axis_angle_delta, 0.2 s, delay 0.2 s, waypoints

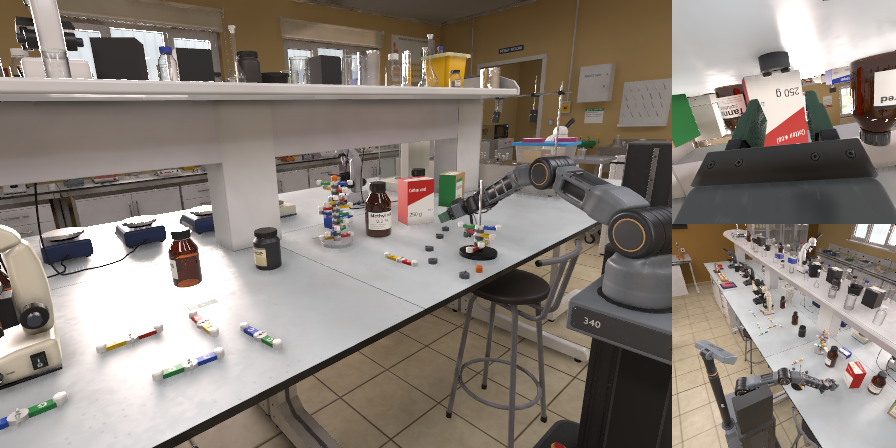R -169 -717 960, 9 -86 -50, 99 11 1, 50. Base. Camera 1147 226 1369, -59 -76 -26, -78 62 -5

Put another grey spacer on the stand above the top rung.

position: 0.0 0.0 -1.9; rotation: -0.05 0.99 -0.13 0.4
base: 0.0 0.0 0.0
